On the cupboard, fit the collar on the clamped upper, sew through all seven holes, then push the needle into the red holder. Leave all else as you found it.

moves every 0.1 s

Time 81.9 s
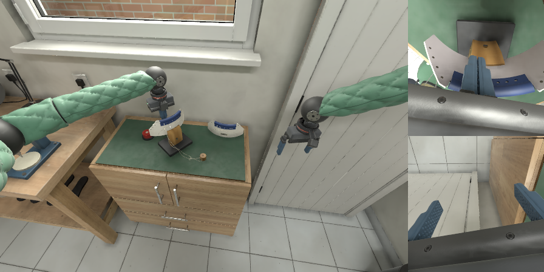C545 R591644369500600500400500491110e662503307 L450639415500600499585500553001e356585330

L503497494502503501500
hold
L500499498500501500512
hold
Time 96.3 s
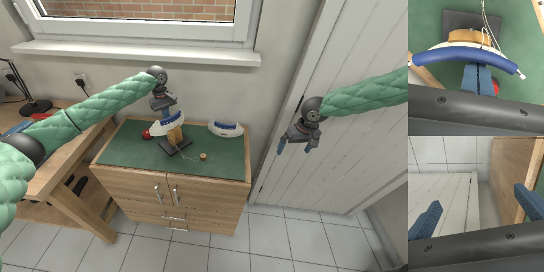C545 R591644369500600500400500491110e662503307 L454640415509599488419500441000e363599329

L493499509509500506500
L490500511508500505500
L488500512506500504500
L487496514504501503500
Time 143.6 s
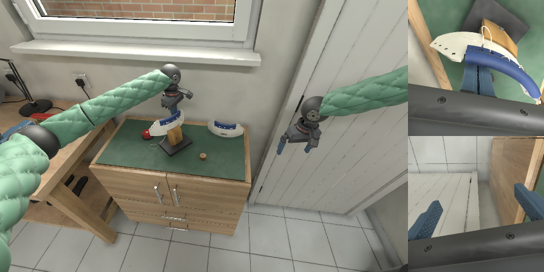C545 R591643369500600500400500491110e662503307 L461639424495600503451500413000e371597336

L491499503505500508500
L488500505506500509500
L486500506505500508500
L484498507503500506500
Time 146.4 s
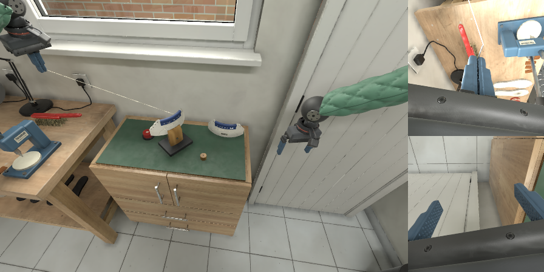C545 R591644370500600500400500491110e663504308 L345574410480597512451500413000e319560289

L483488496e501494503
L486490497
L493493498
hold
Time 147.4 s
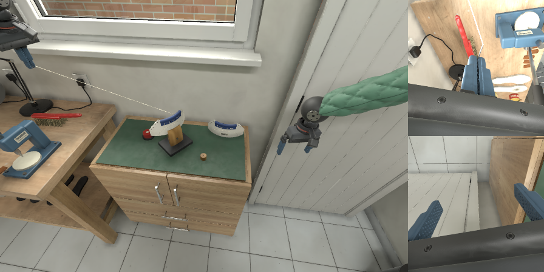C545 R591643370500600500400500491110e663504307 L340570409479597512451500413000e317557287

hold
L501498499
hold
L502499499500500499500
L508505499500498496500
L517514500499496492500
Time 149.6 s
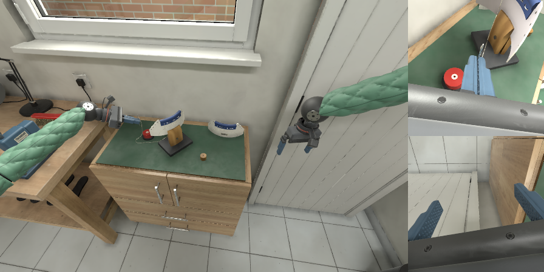C545 R591644370500600500400500491110e663504307 L419645419584546528531502405000e331615284

L518533507500494489500
L508531507
L502527506
L499520505e512508510
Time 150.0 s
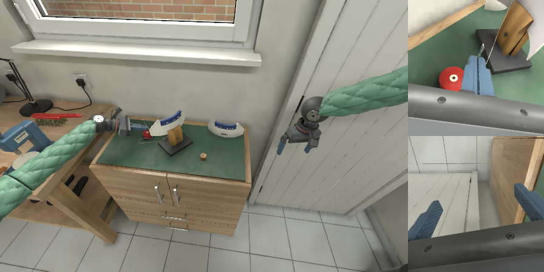C545 R591644370500600500400500491110e663504307 L422659423586541531534500406000e338626284

L498511502
L499502500
hold
hold
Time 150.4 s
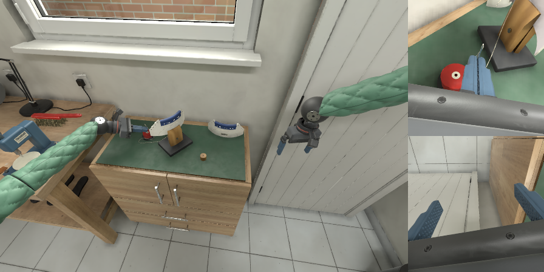C545 R591644370500600500400500491110e663504307 L422661423586541531534500406000e339626284

hold
hold
L499498499
L498498499
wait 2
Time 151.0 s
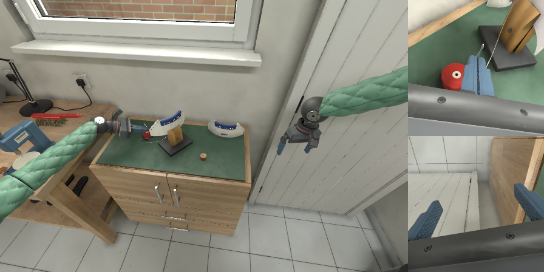C545 R591644370500600500400500491110e663504308 L422660423586541532534500406000e339626284

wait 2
L499499501
L498500503
L498499504
L499499504
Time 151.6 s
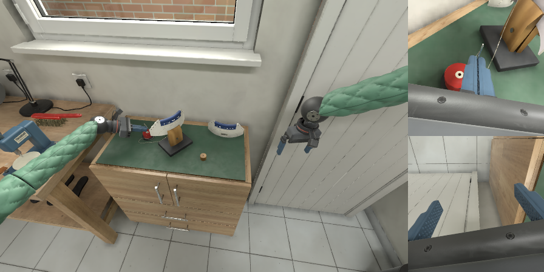C545 R591644370500600500400500491110e663504308 L421661424586541532534500406000e340626285

L498500504
L498500504
L498499504
L498500504
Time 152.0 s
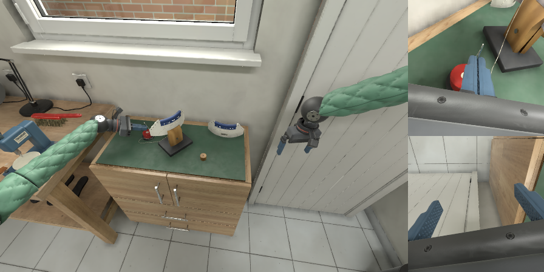C545 R591644370500600500400500491110e663504307 L421661427586541531534500406000e341626287

L498501504
L498501504
L498501503
L499502502
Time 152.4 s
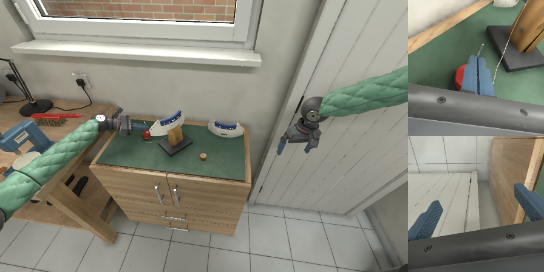C545 R591644370500600500400500491110e663504307 L420662429586541531534500406000e343627289

L499504500
L499504499
L500504499
L500504499
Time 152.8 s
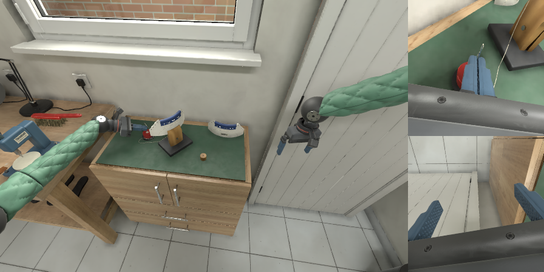C545 R591644370500600500400500491110e663504308 L420664429586541532534500406000e343628289

L500507499
L501506499
L501504499
hold
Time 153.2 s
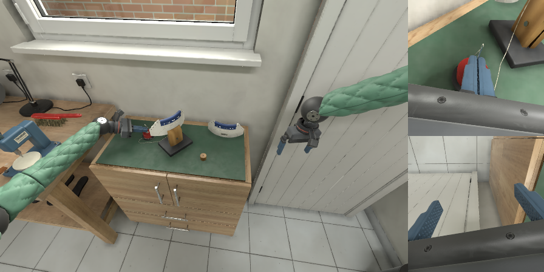C545 R591644370500600500400500491110e663504308 L420667429586541531534500406000e344629289

L500498499
hold
hold
hold
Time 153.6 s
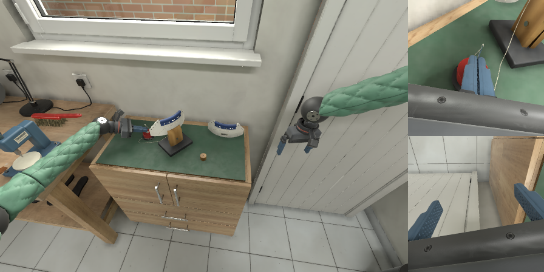C545 R591644370500600500400500491110e663504308 L420667429586541531534500406000e344629289

L500498499500500500500
hold
L500498499500500500525
hold
hold
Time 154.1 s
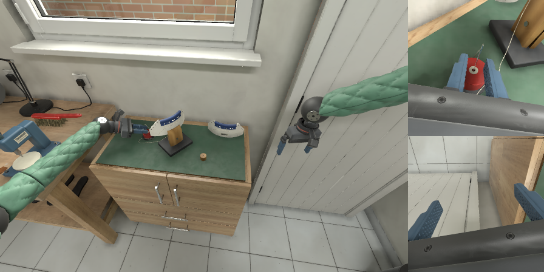C545 R591644370500600500400500491110e663504307 L420667429585542531534500406025e344629289

L500499499
L499498499
L493495496
L486491494
L482486493
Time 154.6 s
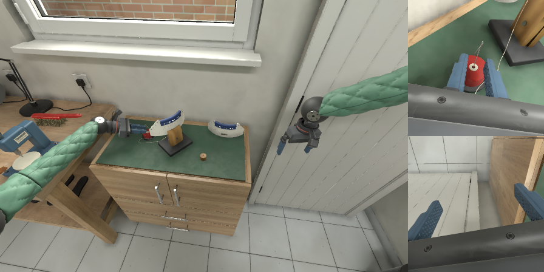C545 R591644369500600500400500491110e663504307 L418666429585541531534500406025e342628287

L483479493
L490468496
L497460498
L500456499
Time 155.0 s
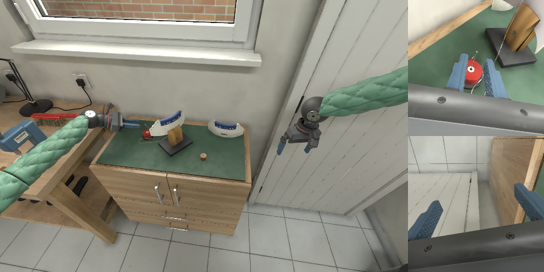C545 R591644370500600500400500491110e663504308 L412654427585541531535500406025e337622286

R500499499 L501459499e495484509
L499467499
L500479499
L500489499
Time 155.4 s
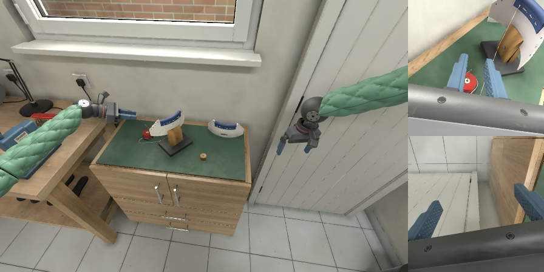C545 R591644370500600500400500491110e663504308 L412640427585542531535500406025e334616286

hold
hold
hold
hold
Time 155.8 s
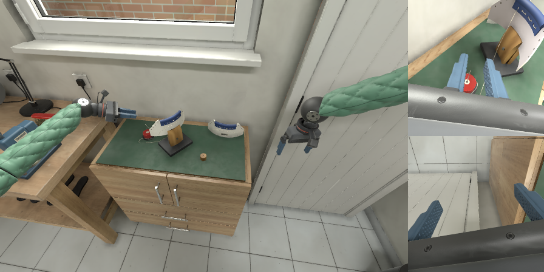C545 R591644370500600500400500491110e663504308 L412638427585541531534500406025e334616286

hold
hold
hold
hold
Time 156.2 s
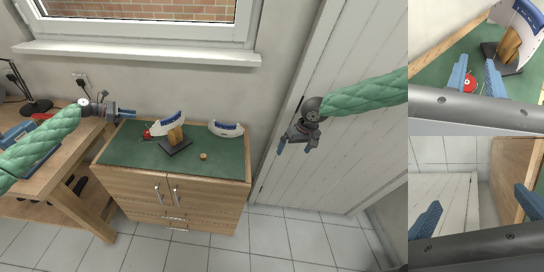C545 R591644370500600500400500491110e663504308 L412638427585541531534500406025e334616286

done
